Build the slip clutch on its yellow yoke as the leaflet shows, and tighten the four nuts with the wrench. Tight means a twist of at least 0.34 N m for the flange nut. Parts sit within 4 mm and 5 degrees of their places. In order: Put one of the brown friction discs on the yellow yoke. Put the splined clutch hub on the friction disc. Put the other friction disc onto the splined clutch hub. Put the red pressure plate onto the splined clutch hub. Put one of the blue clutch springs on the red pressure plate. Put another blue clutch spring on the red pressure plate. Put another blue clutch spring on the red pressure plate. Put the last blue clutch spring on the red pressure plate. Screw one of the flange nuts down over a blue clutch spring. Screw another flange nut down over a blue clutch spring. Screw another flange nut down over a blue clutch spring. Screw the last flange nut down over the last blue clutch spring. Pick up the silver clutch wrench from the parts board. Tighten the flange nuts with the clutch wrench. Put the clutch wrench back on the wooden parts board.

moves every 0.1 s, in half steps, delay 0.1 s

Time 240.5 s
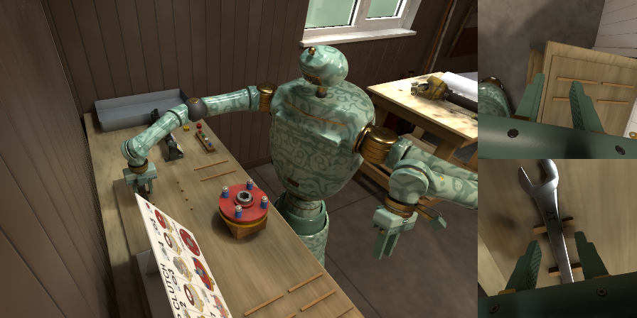C537 R419698446500600497589501545042e464633504 L602654358489594467413475458032e676624386

R501516502
hold
hold
hold
R500498500498500501465
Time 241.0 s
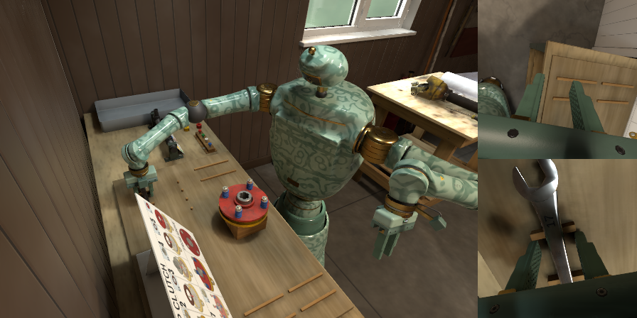C537 R419700446500600498589501545042e464634504 L602654358489594467413475458032e676624386

hold
R500498500500500500500
hold
hold
hold
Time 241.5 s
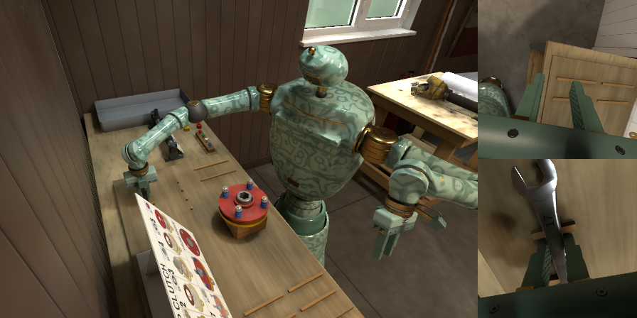C537 R419700446500600497589501545018e464634504 L602654358489594467413475458032e676624386

hold
hold
R503498501
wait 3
R503478501
R511458498500498500500e494470513
R537444497500492500500
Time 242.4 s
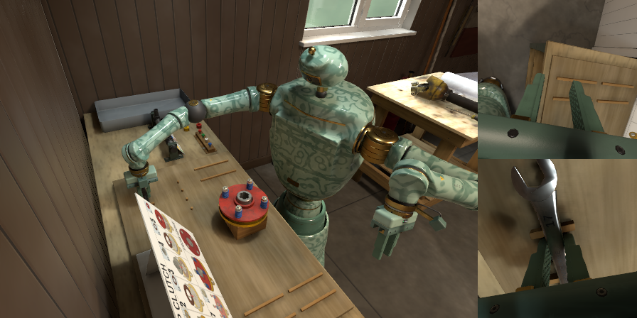C537 R420698446500600497589501545018e463631506 L602654358489594467413476458032e676624386

R570440497500486500500
R590436497499482498500
R600434493499480498500
R602436492499478498500
R603436491499478498500
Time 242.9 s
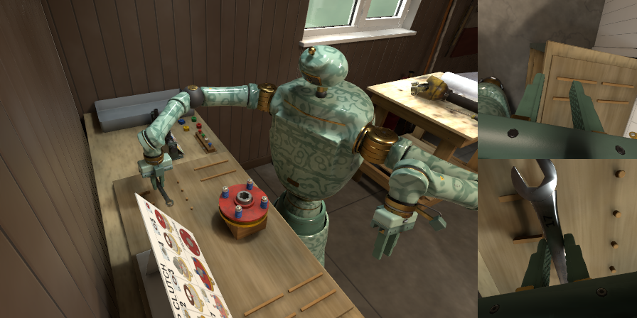C537 R441681445499600497581503558018e461620518 L602654358489594467413476458032e676624386

R603436491501478497500
R606434492502478499500
R606436492500478500500e509450492
R608440491500478500500
R611452492499478498500
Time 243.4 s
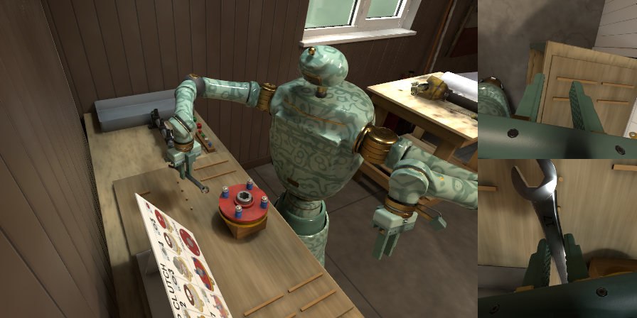C537 R468665444499600497568503573018e462609517 L602654358489594467413476458032e676624386

R612464491499476498500
R614478490500476500500
R612490491500478500500
R590496492499482498500
R562496495499486498500
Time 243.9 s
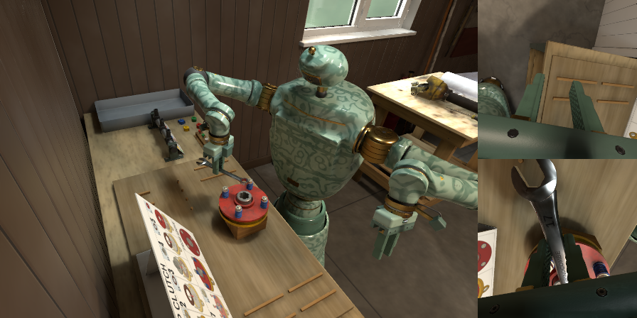C537 R498659442499600497552503585018e466602508 L602654358489594467413476458032e676624386

R531498498
hold
R503498501
hold
R504498500
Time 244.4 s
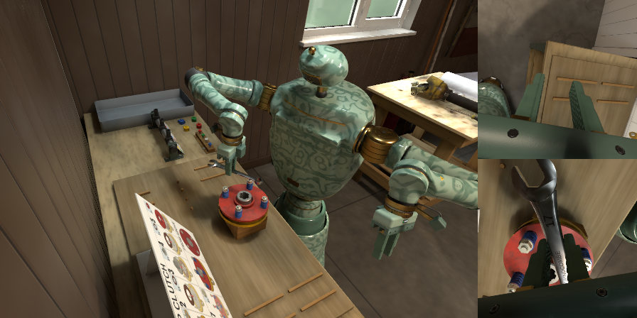C537 R503659442500600496548503588018e467602507 L602654358489594467413475458032e676624386

R518500499500496500500
R537502497500492500500
R564506495498486501500
R587508494498482501500
R600508493500478500500
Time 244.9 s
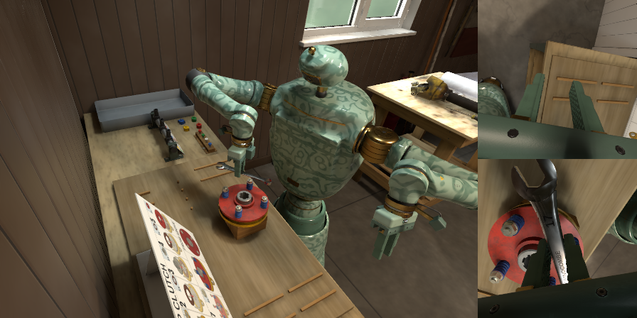C537 R516660441500600496539504592018e470601499 L602654358489594467413476458032e676624386

R604508493500478500500
R607508494499478498500
R604510493499478498500
R587514494500482500500
R567518496498486501500
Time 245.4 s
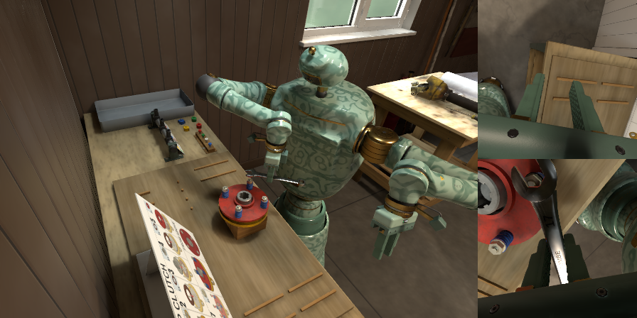C537 R543664439500600497521503598018e483599480 L602654358489594467413476458032e676624386

R536524498497492499500
R512528500
R501520502
hold
R500500500
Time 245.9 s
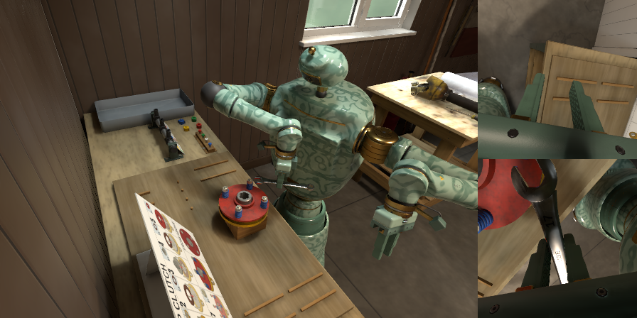C537 R548669439500600496517504598018e485602476 L602654358489594467413476458032e676624386

hold
hold
hold
R494498501502500499500
R488498500
R487498498
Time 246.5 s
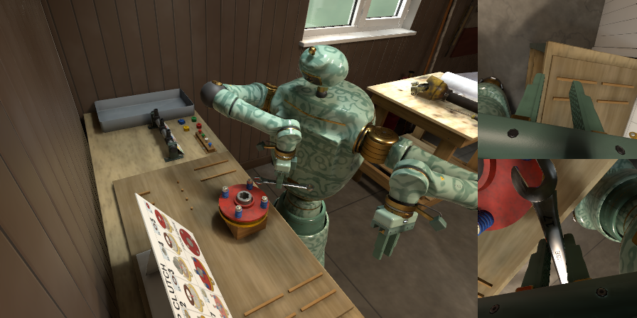C537 R547669439501600496517503598018e484603477 L602654358489594467413475458032e676624386

R492498498
R496498500
R497498502
R498498508500494500500
R498498517500488500500
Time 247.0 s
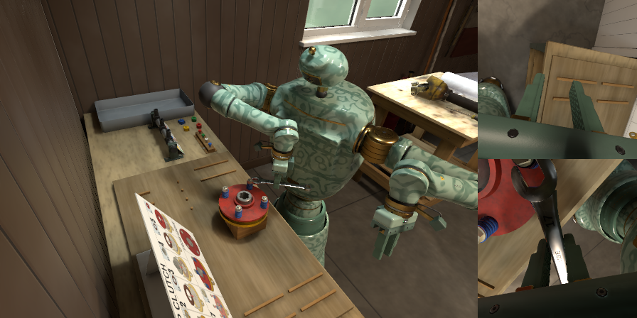C537 R545669439501600496516503599018e483603478 L602654358489594467413475458032e676624386

R499498522500480500500
R497498523500476500500
R497498523501478502500
R497500518501482502500
R496498514501488502500
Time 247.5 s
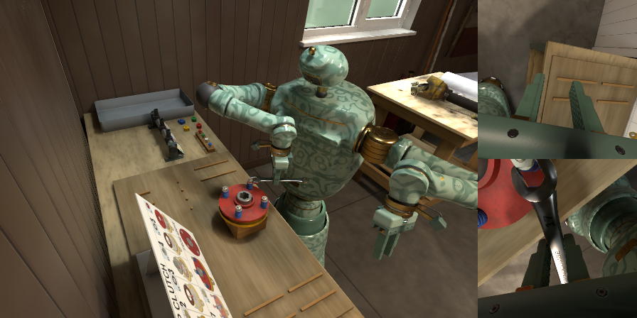C537 R544669444501600496495504600018e480605480 L602654358489594467413475458032e676624386

R495498507502492499500
R493498504
R493498500
hold
hold
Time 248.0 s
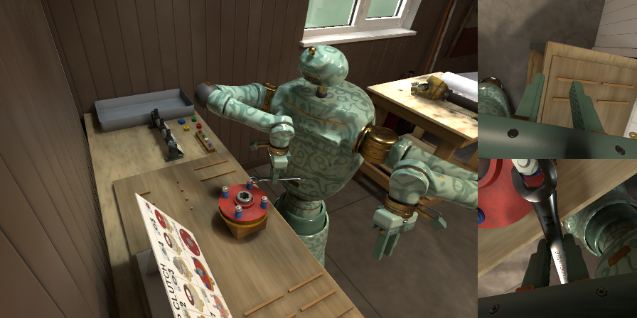C537 R543669444502600497491504600018e479606482 L602654358489594467413475458032e676624386

hold
R495500499
R491500496
R491498496500502500500
R494498494500506500500
R496498486500522500500
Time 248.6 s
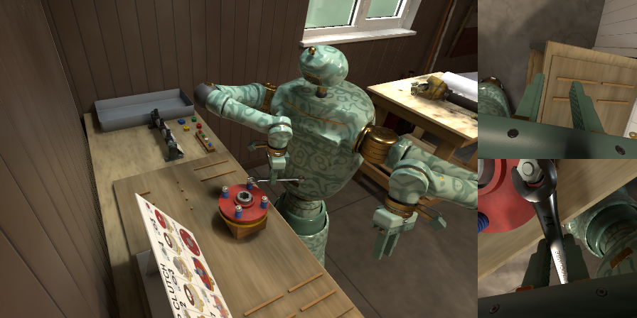C537 R541669443501600497493503600018e478606482 L602654358489594467413475458032e676624386

R498498476498536501500
R497498471498542501500
R495498471500544500500
R493498472500542500500
R491498473501542502500
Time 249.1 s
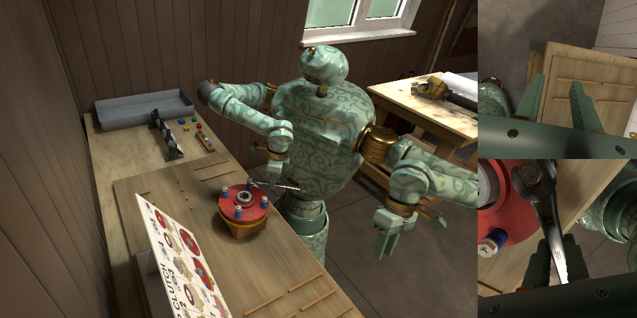C537 R541669436501600497529503596018e482602480 L602654358489594467413475458032e676624386

R491500475499540503500
R489500476498536501500
R489498481498532501500
R487498482498530501500
R488498484500528500500
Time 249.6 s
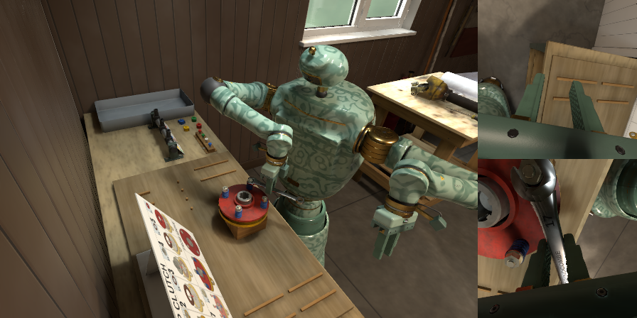C537 R539669430499600497556503583018e485599478 L602654358489594467413475458032e676624386

R489498488500522500500
R493498492498512501500
hold
hold
hold
R499498503498496501500
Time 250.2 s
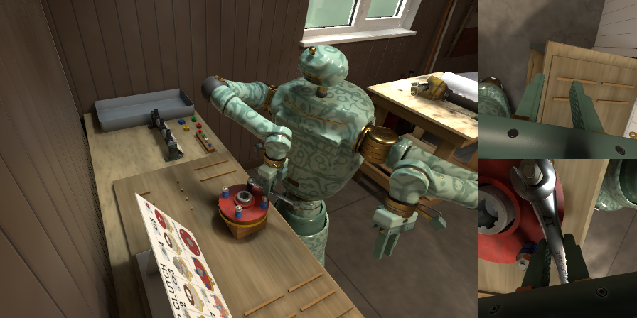C537 R538669429499600497563502577018e485598478 L602654358489594467413475458032e676624386

R501498506498490501500
R503498505
R504498502
R506498499
R510500497
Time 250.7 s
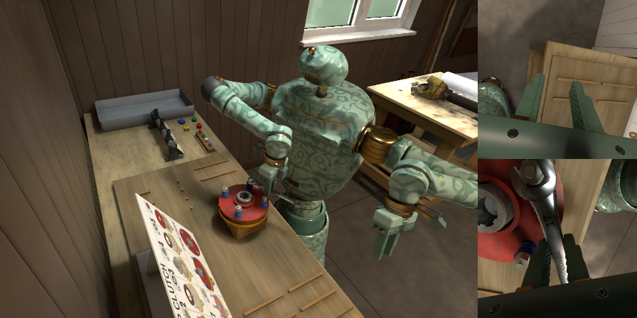C537 R538669430499600497560503580018e485599478 L602654358489594467413475458032e676624386

hold
R503498501500498500500
hold
hold
R513496495
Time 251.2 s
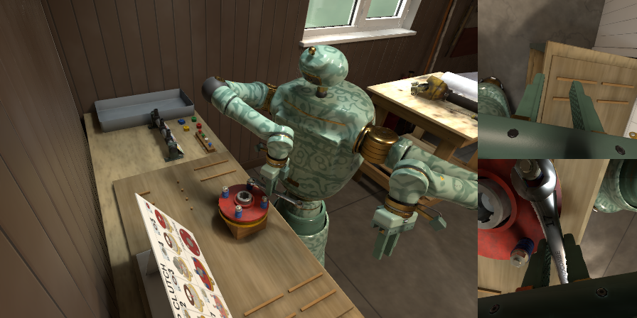C537 R539669429499600497559503580018e486599477 L602654358489594467413475458032e676624386

R525492488500498500500
R520474482500490500500
R503462473500476500500
R488472447499452498500
R478492425499432498500
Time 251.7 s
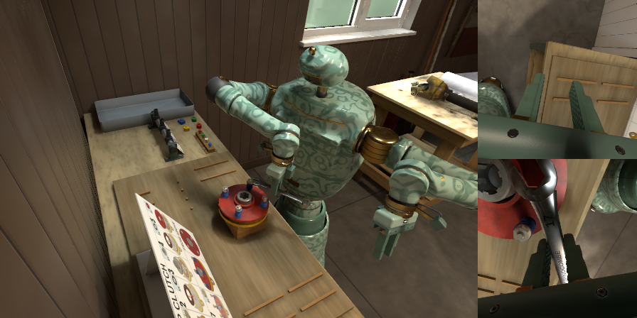C537 R542663422500600497543503590018e490599473 L602654358489594467413475458032e676624386

R478506425500432500500
R481512439498444501500
R490522467497468502500
R496530489498488501500
R497522499
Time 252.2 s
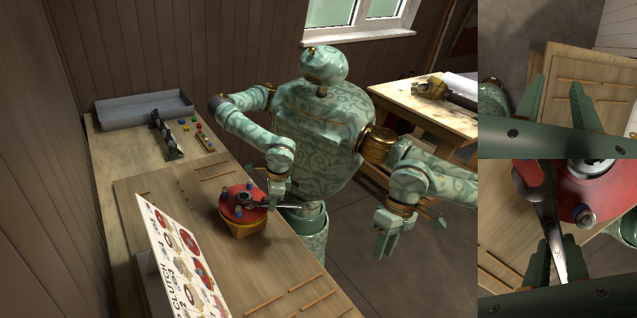C537 R538668409501600496503504600018e492611468 L602654358489594467413475458032e676624386

hold
hold
hold
R497498502497500499500
R491498501
R489498502
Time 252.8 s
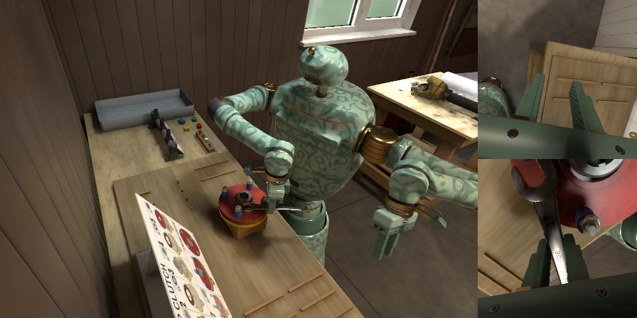C537 R537669409502600495503505600018e490612468 L602654358489594467413475458032e676624386

R491498501
R496498500
R499498498
R499498491500506500500
R498498485500512500500
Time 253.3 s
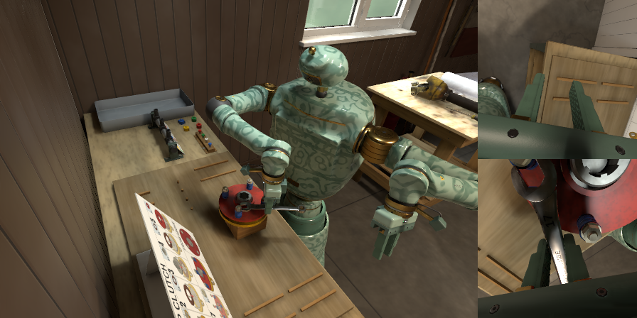C537 R535669408502600495504505600018e490612468 L602654358489594467413475458032e676624386

R498498480500520500500
R497498479498524501500
R498498480498522501500
R497498483498518501500
R496498489500514500500
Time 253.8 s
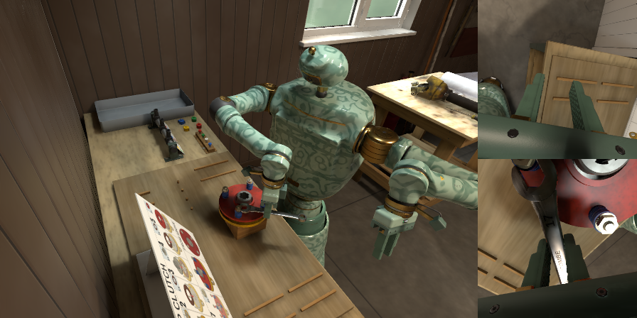C537 R535669403501600495524504597018e494611466 L602654358489594467413475458032e676624386

R494498494500508500500
R492498498
R493498500
R496498500
hold
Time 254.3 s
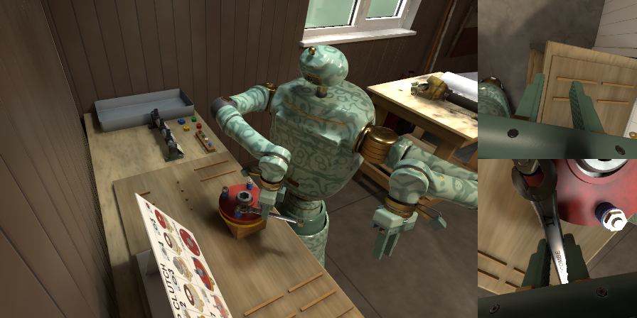C537 R533669402501600496529504596018e494611466 L602654358489594467413475458032e676624386

hold
hold
R497498502
R490498503
R489498502500502500500
R489498497500508500500
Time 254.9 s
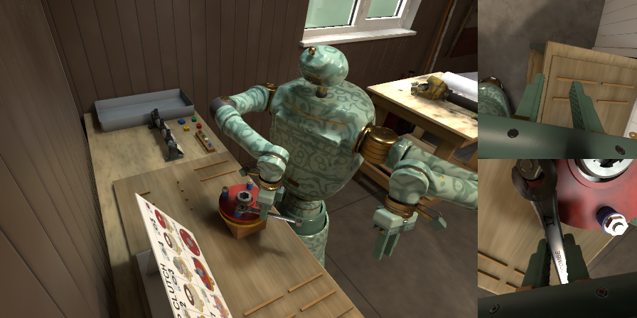C537 R531669402501600495529504595018e493611466 L602654358489594467413475458032e676624386

R490498487500522500500
R490498478500538500500
R487498473498546501500
R484498472498548501500
R481498474498548501500
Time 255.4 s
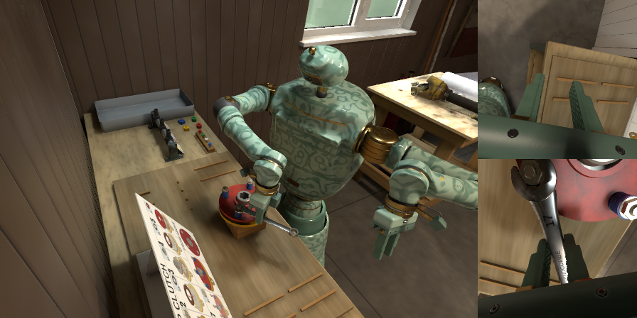C537 R528669396500600497558503581018e498610464 L602654358489594467413475458032e676624386

R480498477498546501500
R479498480498542501500
R478498482498540501500
R479498484497536502500
R481498488497532502500
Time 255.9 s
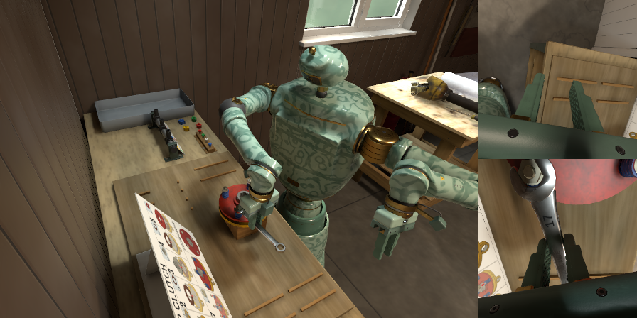C537 R524669391499600498584502555018e502610461 L602654358489594467413475458032e676624386

R482498489498528501500
R484498493498524501500
hold
hold
hold
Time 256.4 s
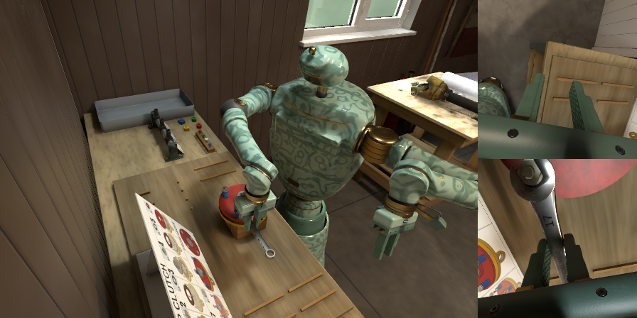C537 R521669389499600498590502543018e503610461 L602654358489594467413475458032e676624386

R501498502498496501500
R505498504498490501500
R505498504501490502500
R504498502
R505498497500498500500
R509498495
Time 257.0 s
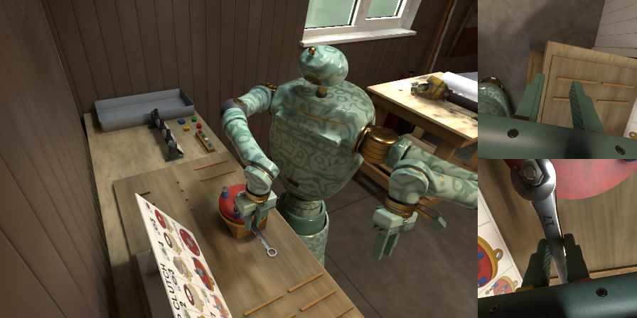C537 R522669390498600498588503547018e503610461 L602654358489594467413475458032e676624386

hold
hold
R500498500
hold
hold
R511494491
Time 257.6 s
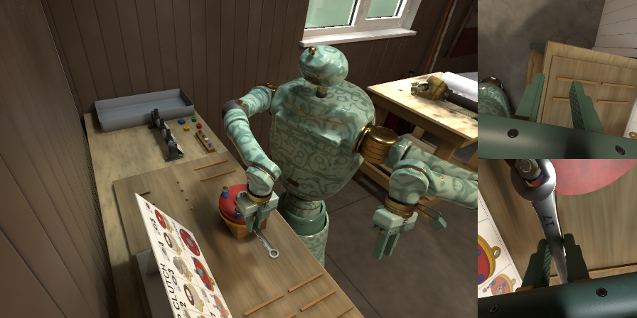C537 R523669389498600497588503547018e504611460 L602654358489594467413475458032e676624386

R523486484500502500500
R538474494500514500500
R551466512500530500500e513482499
R563478529500542500500e501482506
R568500535500548500500e502486503
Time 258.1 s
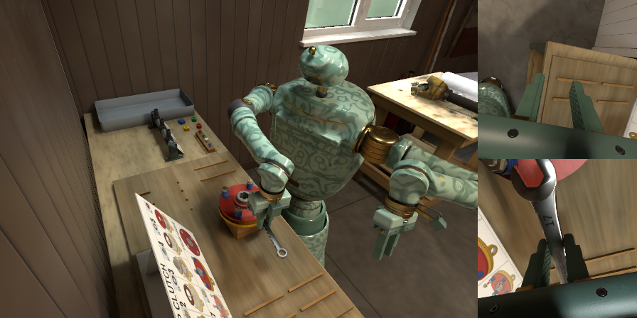C537 R534664390498600498596503529018e509608459 L602654358489594467413475458032e676623386

R549522525500534500500
R521532513500516500500
R505524504
hold
hold
